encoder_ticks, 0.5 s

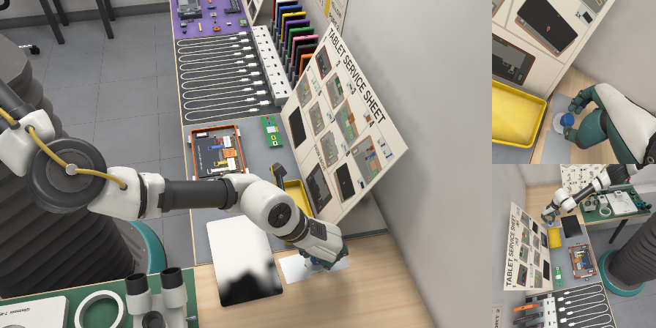R joints -5 49 56 30 -32 42, 307 -712 806, 0 0 -100, 62 -78 0, 28, tips 16 28 123, 23 69 125, 7 72 124, -10 41 61, -21 40 55. Torso joints 449. Base. Camera -60 -851 1541, 48 43 -77, 65 -76 -2
1996,2609,2682,2389,1681,2527,28,16,28,123,23,69,125,7,72,124,-10,41,61,-21,40,55,449,0,0,2048

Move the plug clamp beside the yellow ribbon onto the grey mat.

1951,2644,2742,2400,1661,2572,35,15,22,125,24,72,126,7,72,126,-10,40,66,-21,39,60,449,0,0,2048
